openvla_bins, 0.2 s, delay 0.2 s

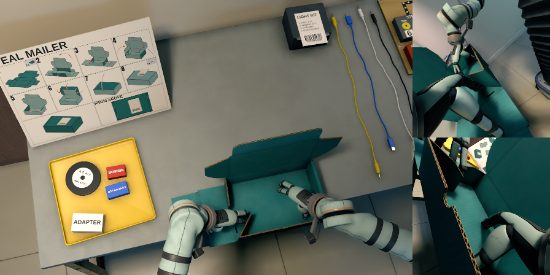R 238 179 1353, -2 33 94, -64 -73 24, 81, tips 13 -11 103, 18 89 104, 3 89 105. L 54 236 1314, 4 37 93, -94 32 -9, 81, tips 13 11 103, 18 -88 105, 3 -90 105. Base. Camera 2143, 0 -35 -94

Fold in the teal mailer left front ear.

128 128 128 128 128 128 255 128 128 128 128 128 128 128 128 128 136 134 126 123 130 132 255 128 128 128 128 128 128 128 128 128 128 128 128
